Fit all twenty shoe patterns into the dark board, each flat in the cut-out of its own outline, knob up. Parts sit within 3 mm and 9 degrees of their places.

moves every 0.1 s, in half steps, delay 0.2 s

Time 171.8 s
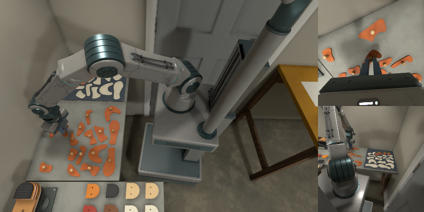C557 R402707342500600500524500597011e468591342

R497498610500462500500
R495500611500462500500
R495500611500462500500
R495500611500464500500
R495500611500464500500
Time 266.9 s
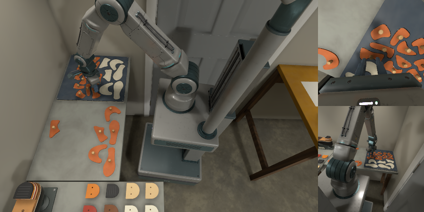C557 R424710405499600499438500579028e470579388

R450496424497536505500
R443500413498538507500
R439500408498538507500
R439500408498538507500
R438500411498536507500
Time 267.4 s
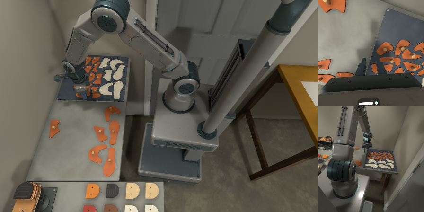C557 R413707388493600498465500594028e469580376

R438500411498536509500
R439500408498538509500
R440502410500538508500
R441504416500538508500
R447506423500536506500
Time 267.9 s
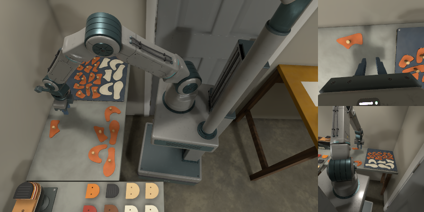C557 R396707365486599499498500600028e466586358

R458508439500534506500
R470512454501530506500
R483512473501522506500
R493510487501514504500
R497504497
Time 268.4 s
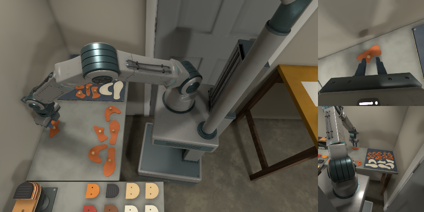C557 R385709348482598505528500596028e464596340

R498504500
R498502500500502500500
hold
hold
hold
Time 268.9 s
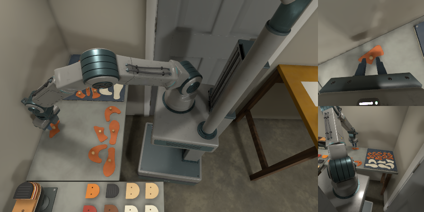C557 R384711347481598506533500594028e464599338

R500510502
R502520501
R502526501
R500522500e494514493
R500518500e495512495
R500512500e497508497
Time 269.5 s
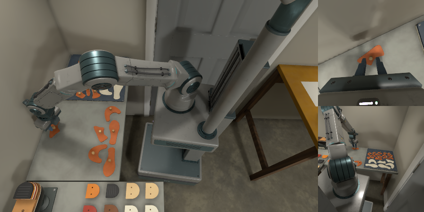C557 R385714347481598506533500594028e463601337

hold
R500500500
hold
R500500500500500500472
hold
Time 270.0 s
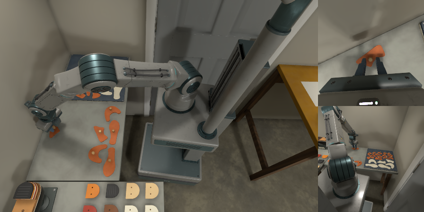C557 R385717347481598506533500594028e462602337

hold
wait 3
R500482500
R500466502
R504454509500502500500
R509458520500504500500
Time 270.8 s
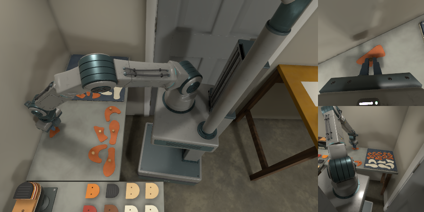C557 R385716347481598506533500594011e463602337

R515468544500508500500
R523484566500510500500
R533494591500510500500
R539498604500510500500
R540498609500512500500
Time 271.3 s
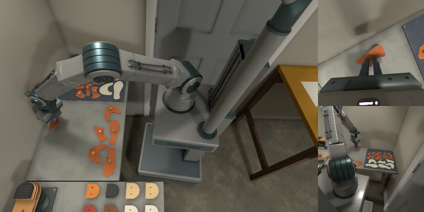C557 R388707356481598507537501593011e466594341

R540500609500512500500
R540500609500512500500
R542500609501510498500e500482556
R540498609501510498500e500486558
R540500609500512500500e499486562
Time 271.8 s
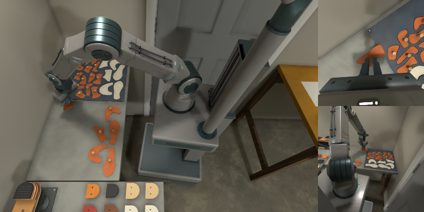C557 R399707386482598509547501588011e466585359

R541500611500512500500
R542500609500510500500
R540500609500510500500
R540498609500512500500
R540500609500512500500
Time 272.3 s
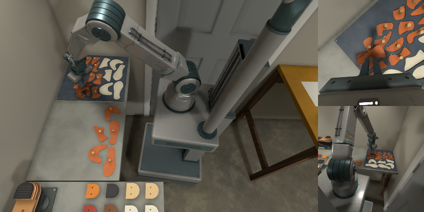C557 R410707414483598511555500583011e466582377

R542500607502512500500
R542500609502510500500
R540500609500510500500
R539500604500510500500
R534502594500512500500e505514552
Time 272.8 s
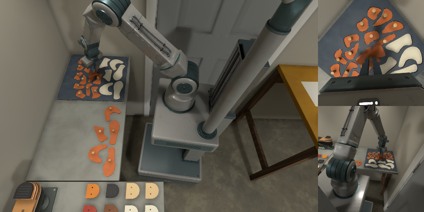C557 R419707440484598513563500578011e468582391

R527504574500510500500e502516539
R520508555500510500500
R512508532
R506506515502504500500
R501504506
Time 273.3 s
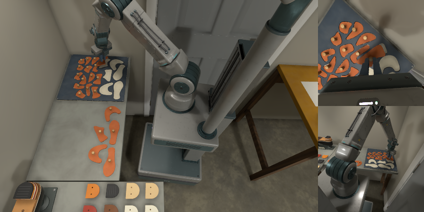C557 R428708462486598514570500571011e469586405

R500504502
hold
hold
hold
hold
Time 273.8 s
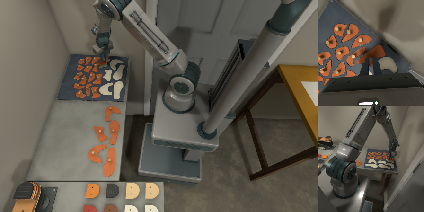C557 R428709463486598514571500571011e469587405

hold
R502510500
R501520498
R501526498498502500500
R501524498
R502520500
R500514502500500500517
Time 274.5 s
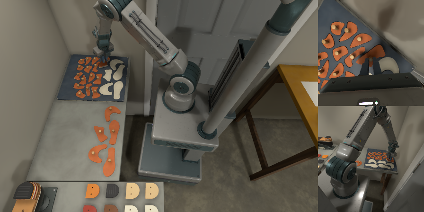C557 R429713463486598514571500570011e468588407

R500506500
hold
hold
hold
hold
R500486500
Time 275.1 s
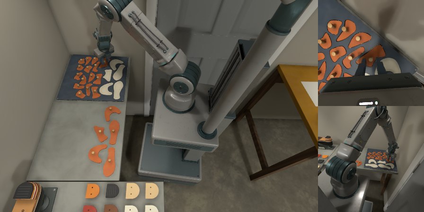C557 R429715463486598514572500570028e467590408

R500472498500498500500
R500462492500494500500
R503464479500490498500
R503474454500484498500
R505488429497478497500
R507496407497478497500
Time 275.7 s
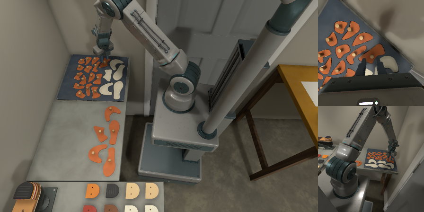C557 R429709461486598513569500573028e470586405

R508498393497478497500
R508500385499476496500
R508500385499476496500
R508500385497476497500
R508500385497478497500
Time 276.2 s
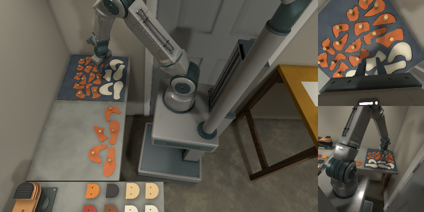C557 R431707437486599509553500585028e474578395

R508500385497478497500
R508500385499476496500
R510500386499476494500e508490434
R510500386499476494500e507492432
R508500385499478496500e510494433
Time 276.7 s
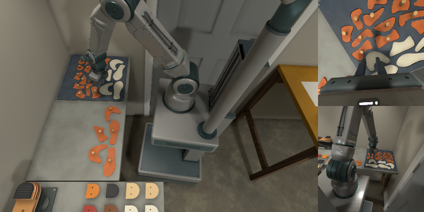C557 R432707407488599505534500594028e476573381

R508500385499478496500e512494435
R508500385499478496500e514498434
R508498385499476496500e516500434
R510500386499476496500e517502436
R508500386499476496500e517504436
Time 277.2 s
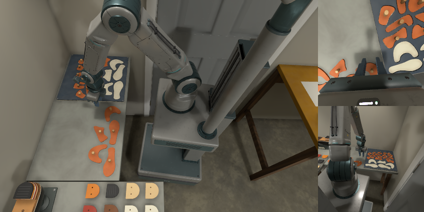C557 R435707378491600502514499599028e479572364

R508500385499478496500e517508436
R508500385499478496500e519508437
R508500385499476496500e520512439
R508500386499476496500
R508504393501476496500
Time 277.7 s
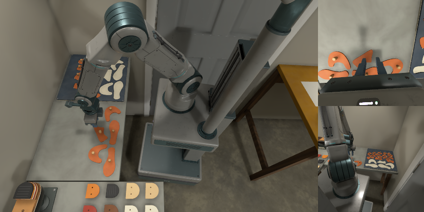C557 R437707348494600500493499600028e484573346

R508506401501478496500
R506510420499480496500
R504514443499482496500
R502514468500486498500
R500512484500492500500
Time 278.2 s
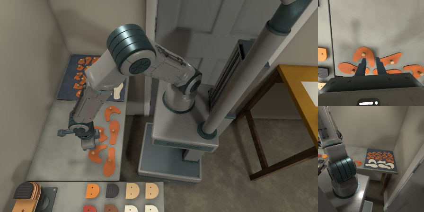C557 R439708321498600500473499596028e488577333

R500506494500496500500
hold
hold
R500500500
hold
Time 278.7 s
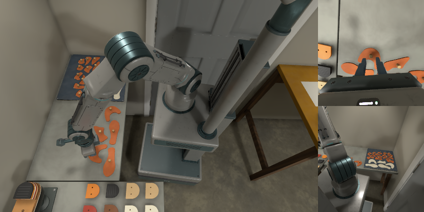C557 R439711316499600500466500594028e486580330

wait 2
R500510500
R500522500
R500528500
R500524500
R500518502
R500512502
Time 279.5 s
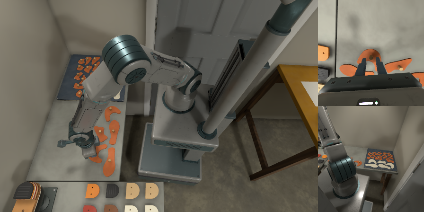C557 R439714316499600500466500594028e484582330

hold
hold
R500500500500500500472
hold
hold
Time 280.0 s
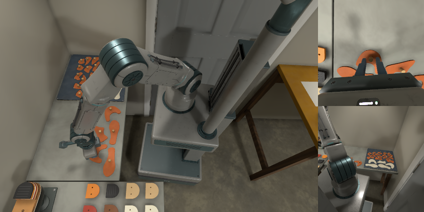C557 R439717317499600500466500594028e483584329

hold
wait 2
R500482500
R500466502
R500454508500498500500
R499458521500496500500
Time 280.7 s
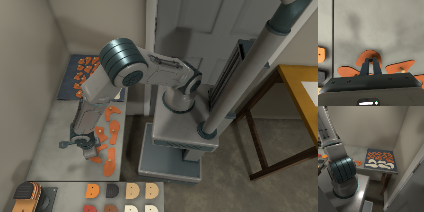C557 R439716317499600500466500594011e483583329

R497470544500494500500
R497484569500492500500
R498494591500492500500
R496498604500492500500
R497500610500494500500
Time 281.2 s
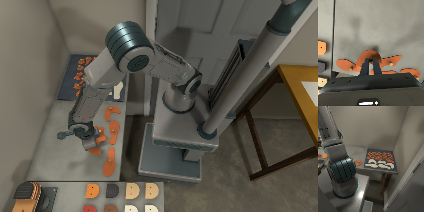C557 R439708325499600500463500593011e486576337

R495500611500494500500e482488560
R497500610502492500500
R497500610502492500500
R495498611500492500500
R495498611500492500500
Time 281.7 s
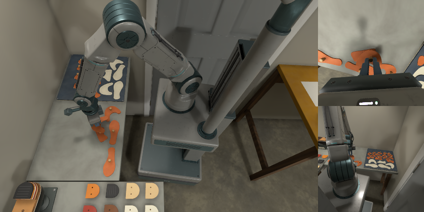C557 R438708353499600500456500590011e481573353

R495500611500492500500
R497500610500494500500
R497500610500494500500
R495500609500494500500
R496502604502492500500
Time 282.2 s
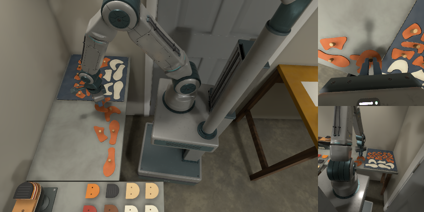C557 R437707381499600500450500587011e478572372

R498502596502492500500
R498504575500494500500
R497506554500494500500
R498508532
R500508515e495506505
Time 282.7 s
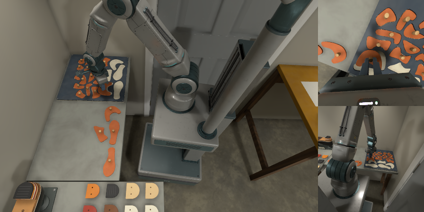C557 R436708406500600500445500584011e477574389

R500504506500498502500e496504499
R499502502
hold
R502502500
hold
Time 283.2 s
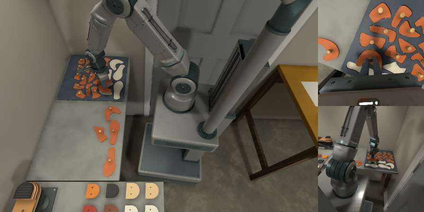C557 R436709411499600500443499582011e476575391

hold
hold
R500510500
R502520500
R502526500
R502524500
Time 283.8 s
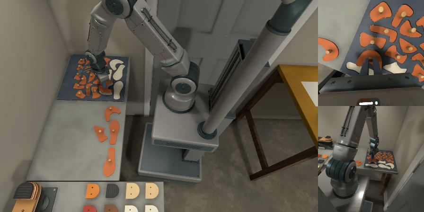C557 R436711411499600500443499582011e475575391

R500520500
R500514500500500500517
hold
R500504500
hold
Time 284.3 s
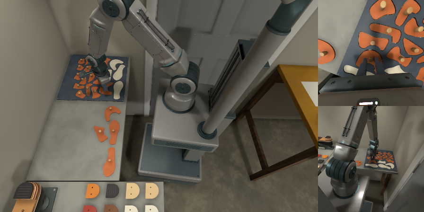C557 R436716411499600500443499582028e472579393

hold
hold
R500484500
R500468498
R502458491500494500500
R503460481500484498500
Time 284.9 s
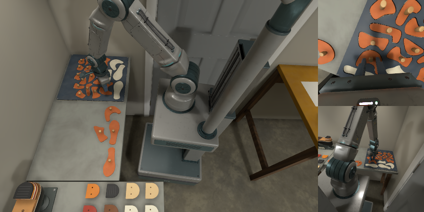C557 R436715411499600500443499582028e472579393

R502472460500474500500
R505486439500468500500
R506496418500466500500
R507498405500466498500
R507500399500464498500
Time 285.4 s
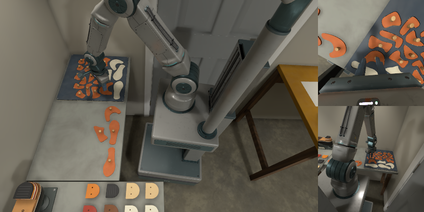C557 R437707403499600500430499572028e478573388

R509500397500464500500
R507500397500466500500
R509500399500466500500
R507500399500466500500
R507500399500466500500
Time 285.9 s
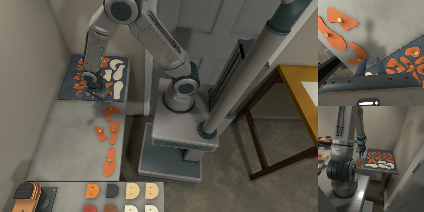C557 R439707375500600500410500544028e479571373

R506502403500464498500
R509506413500464498500e498508453
R507512432498468500500e496510462
R504514450498472500500e493512473
R501514471500480500500e490512486
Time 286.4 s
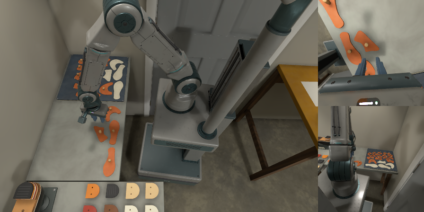C557 R440708353501600501401500517028e480571362

R500510485500488500500
R501506496
R500504500500498500500
R500502500
hold
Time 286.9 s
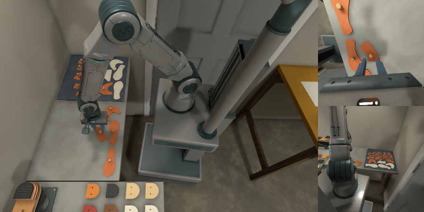C557 R441711345500600500400500501028e478574358

hold
hold
R500510500
R502520500
R502526500
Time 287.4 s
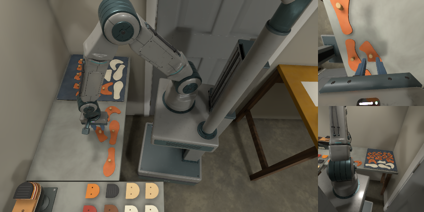C557 R441711345500600500400500500028e478574358

R500524502
R500520502
R500512500
R500506500
R500502500
